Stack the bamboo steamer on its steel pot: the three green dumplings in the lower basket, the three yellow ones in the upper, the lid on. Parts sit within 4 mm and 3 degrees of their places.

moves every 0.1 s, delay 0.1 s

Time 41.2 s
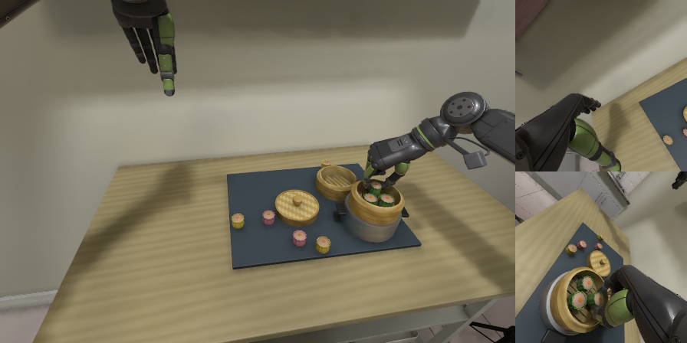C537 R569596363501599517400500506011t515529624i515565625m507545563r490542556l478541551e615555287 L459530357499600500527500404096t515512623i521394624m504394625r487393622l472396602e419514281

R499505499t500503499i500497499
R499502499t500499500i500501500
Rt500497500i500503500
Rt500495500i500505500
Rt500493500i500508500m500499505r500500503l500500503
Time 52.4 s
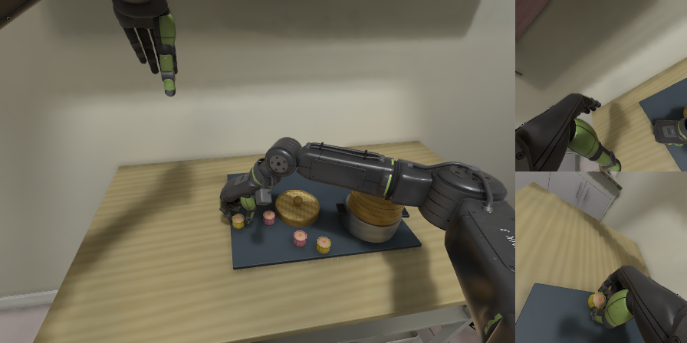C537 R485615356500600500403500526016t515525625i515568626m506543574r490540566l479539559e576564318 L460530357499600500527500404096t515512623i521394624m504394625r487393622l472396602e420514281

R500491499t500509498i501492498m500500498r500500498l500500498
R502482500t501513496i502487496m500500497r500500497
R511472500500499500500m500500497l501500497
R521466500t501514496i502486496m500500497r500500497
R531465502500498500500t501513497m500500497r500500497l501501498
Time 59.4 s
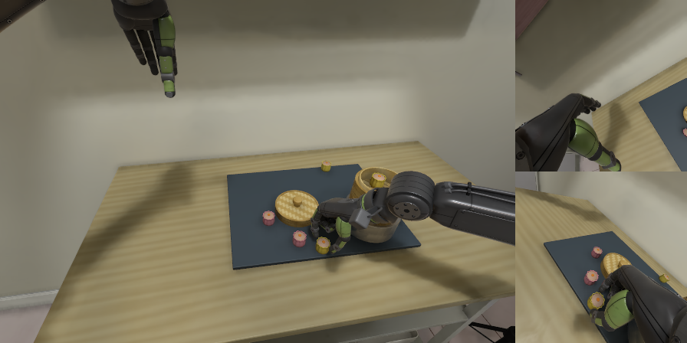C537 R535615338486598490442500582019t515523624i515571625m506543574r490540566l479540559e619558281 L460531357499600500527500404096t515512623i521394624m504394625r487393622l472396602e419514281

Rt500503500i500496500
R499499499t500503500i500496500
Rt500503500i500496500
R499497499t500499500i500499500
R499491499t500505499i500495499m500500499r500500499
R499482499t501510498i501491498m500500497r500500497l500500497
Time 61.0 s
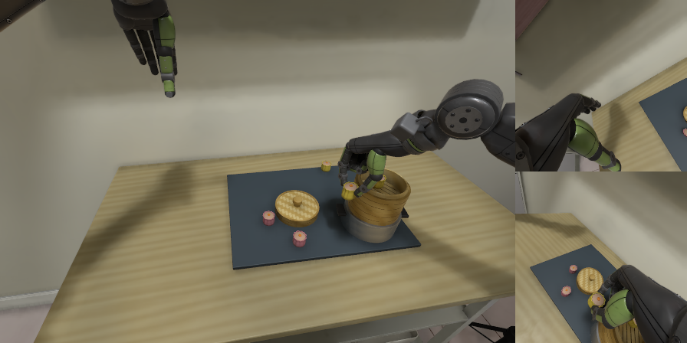C537 R546576345485598491451500587011t515528624i515564625m507544566r490540558l479541553e620552279 L460531357499600500527500404096t515512623i521394624m504394625r487393622l472396602e419514281

R535498520500503500500m500501498r500501499l500501499
R529501517500502499500
R519503511
R511504506r499501499
R505503502
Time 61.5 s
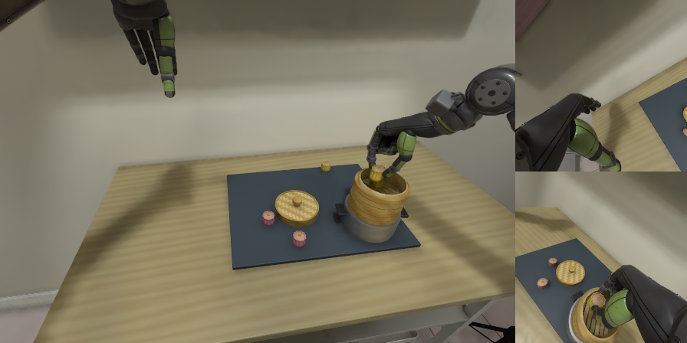C537 R563576355484598491454501589011t515528624i515564625m507545563r490542557l478542551e620552278 L459531357499600500527500404096t515512623i521394624m504394625r487393622l472396602e419514281

hold
R499499499500501500500
hold
hold
hold
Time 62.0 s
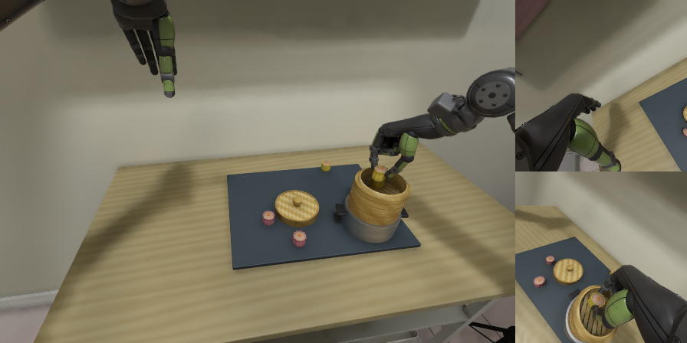C537 R564576356484598491455501589011t515528624i515564625m507545563r490542556l478542551e620552277 L459531357499600500527500404096t515512623i521394624m504394625r487393622l472396602e419514281

hold
R499508498
R499518498
R499521499
R499518499
R499514499
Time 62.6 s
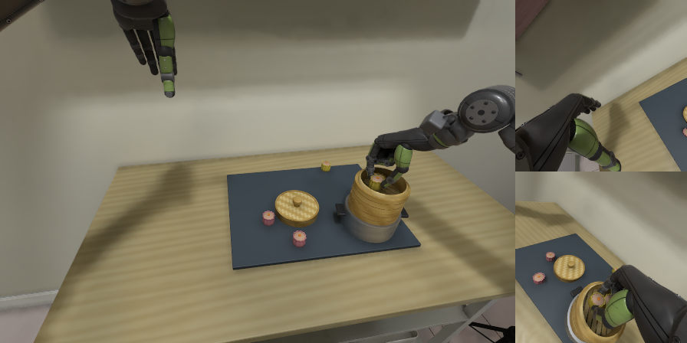C537 R564585356484598491455501589011t515528624i515564625m507545563r490542556l478542551e621553276 L459531357499600500527500404096t515512623i521394624m504394625r487393622l472396602e419514281

R500510498t500508498i501492498
R500506498t500503499i500497499
Rt500499500i500501500
R499500499t500497500i500503500
Rt500495500i500505500
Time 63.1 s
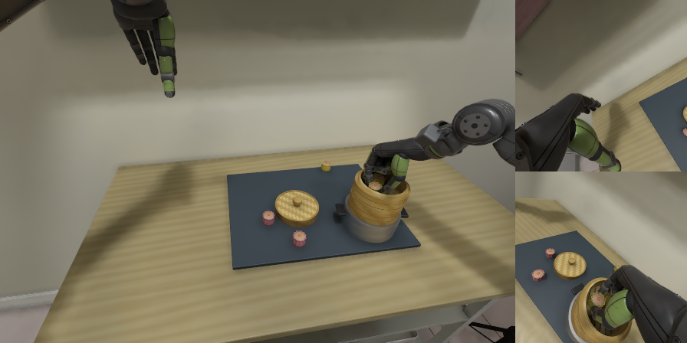C537 R564588356484598492455500589014t515526624i515566625m507545563r490542556l478542551e622553275 L459531357499600500527500404096t515512623i521394624m504394625r487393622l472396602e419514281

Rt500493500i500508500m500499505r500500503l501498502
Rm500498507r500499504l500499503
Rt500497501m500499509r500498507l501498506
R499492499r500500504
R499484499m499501504r500500504l500500503
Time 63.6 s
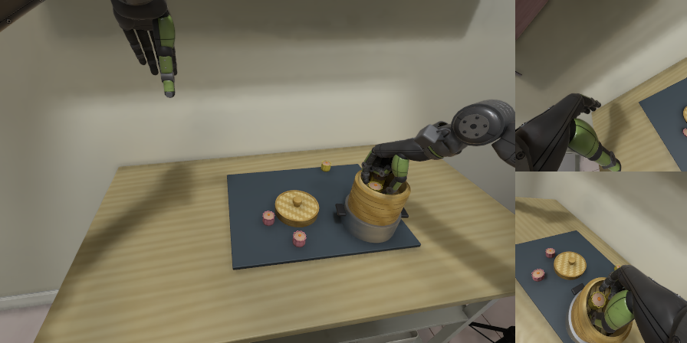C537 R564588356484598491455501589024t515519624i515574625m507543571r490541561l478540556e621553275 L459531357499600500526500404096t515512623i521394624m504394625r487393622l472396602e419514281

R498478507r500500502l500500502
R496476518501501499500r500500502l500500502
R493480531501505498500m500500501r500500502
R492488543501509497500
R491496550501512496500r500499501
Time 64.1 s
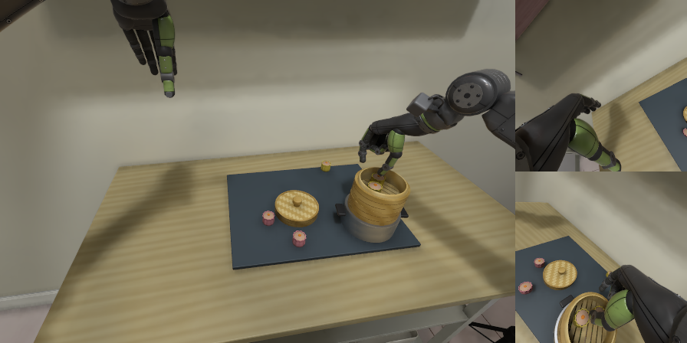C537 R562578367485599493459501591024t515519625i515574625m506544574r490541565l478539559e617553284 L459531357499600500527500404096t515512623i521394624m504394625r487393622l472396602e419514281

R490502551501513495500e470498539
R490505550502513495500e468497537
R491508550502514495500e466498534
R491514549502514495500e461501534
R491517548502513495500e459501531
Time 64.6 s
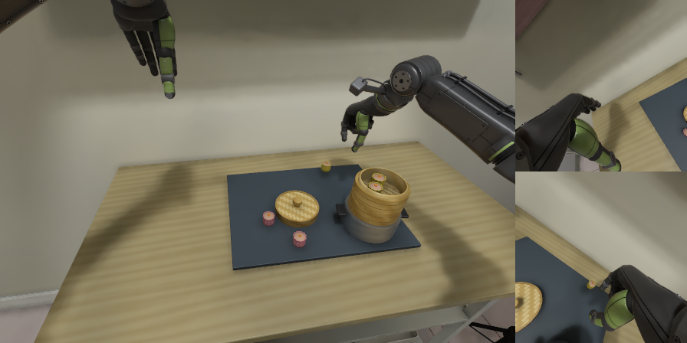C537 R557582397492600497485502599024t515520625i515574625m506543574r490540566l478539559e596553308 L459531357499600500527500404096t515512623i521394624m504394625r487393622l472396602e419514281

R492525543502513495500e458504526
R493532538503514495500e459506523
R495537528503512495500
R497536517502508497500
R499531508501504498500
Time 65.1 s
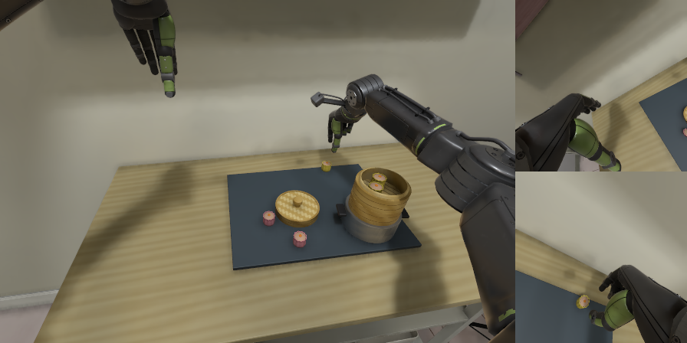C537 R554599416499600499506501600024t515520625i515574625m506543574r490540566l478539559e577557318 L460531357499600500527500404096t515512623i521394624m504394625r487393622l472396602e419514280

R500521502501502499500
R500512499
hold
hold
R499500499
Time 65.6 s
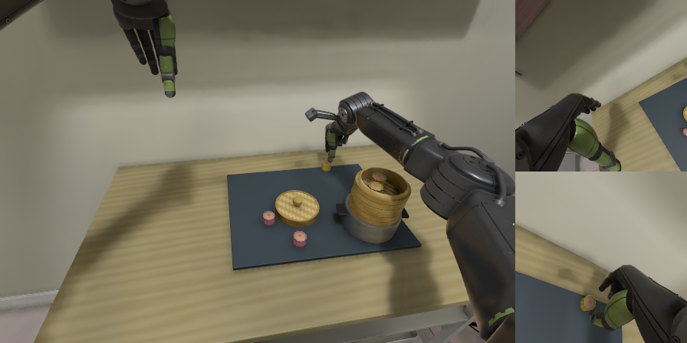C537 R554606417500600500508500600024t515520625i515574625m506543574r490540566l478539559e576560319 L460531357499600500526500404096t515512623i521394624m504394625r487393622l472396602e419514281

R499507499
R499514499
R500516499
R499515499t500506500i500496501
R499513498
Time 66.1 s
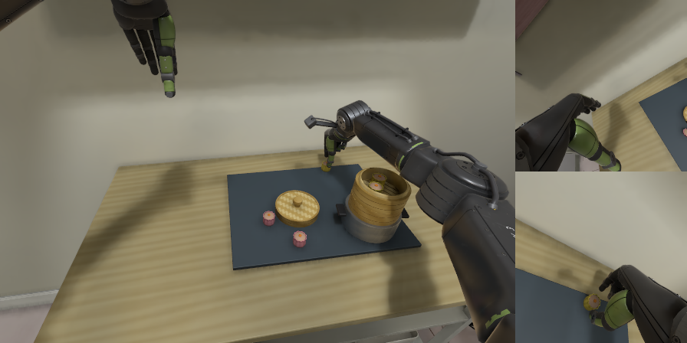C537 R555612417500600500508500600024t515520625i515574625m506543574r490540566l478539559e575562319 L460531357499600500527500404096t515512623i521394624m504394625r487393622l472396602e419514281

R499508498i500496500
R499503498t500505500i500493500
Rt500505500i500493500
Rt500505500
Rt500505498i500495498
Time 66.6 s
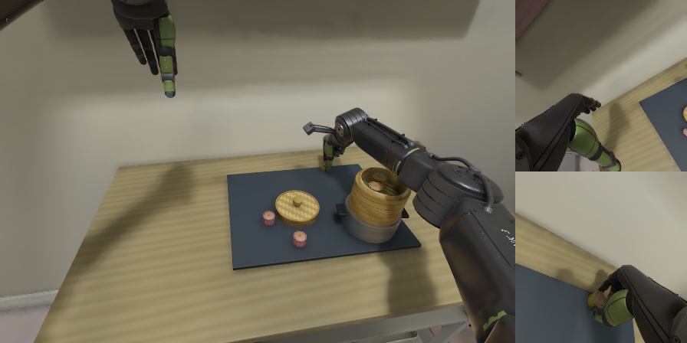C537 R554616417500600500508500600014t515526625i515568626m506543574r490540566l478539559e574564319 L460531357499600500527500404096t515512623i521394624m504394625r487393622l472396602e419514281

R500498498t501509497i501491497m500500497r500500498l501500498
R500491498t501513496i502487496r500500497
R500481498500501500500m500500497l501500497
R500469495500502500500t501513497m500500497r500500497
R502460490500503500500m500500497r500500497l501500498
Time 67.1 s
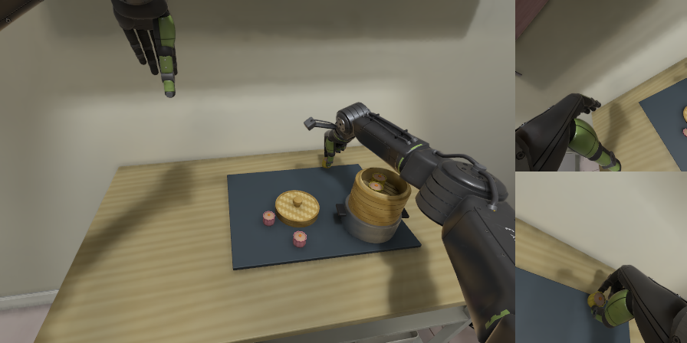C537 R554609416500600500509500600011t515529624i516566625m506544571r490540563l479539556e576561318 L460531357499600500526500404096t515512623i521394624m504394625r487393622l472396602e419514280

R504456483500505500500i501488497m500500497l500500498e519480494
R506456476500508500500m500500497r500500497l500500498
R509460469500509500500
R510465464500510500500t500511497m500500497r500501497l500501498
R511469460499510500500
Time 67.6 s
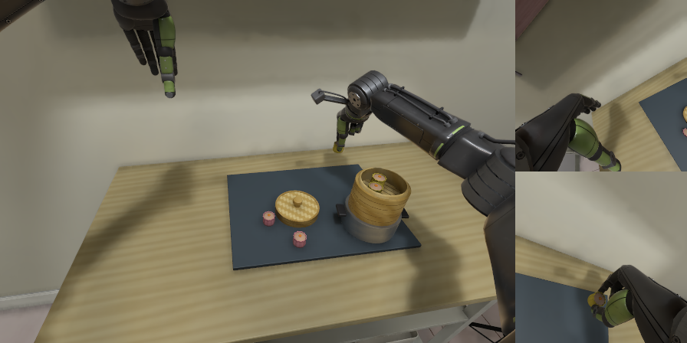C537 R559588403500600501523499597010t516529624i515565625m506544566r490540559l479540554e590553312 L460531357499600500527500404096t515512623i521394624m504394625r487393622l472396602e419514281

R512473457499510500500m500500497r500501498l500501498
R513476455499510500500
R513479454499510500500e525492478
R513481454499510500500m500501499r500501499l500501499
R513483453499510500500
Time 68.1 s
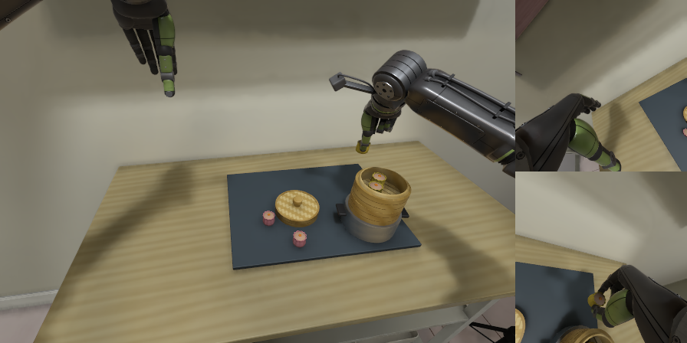C537 R565576382500600501540499592010t515529624i515565625m506544563r490541557l478541552e602549303 L460530357499600499526500404096t515512623i521394624m504394625r487393622l472396602e419513281

R513485453499510500500
R513489454499509500500r499501499
R511497460499506500500
R508504468499504500500
R505510479
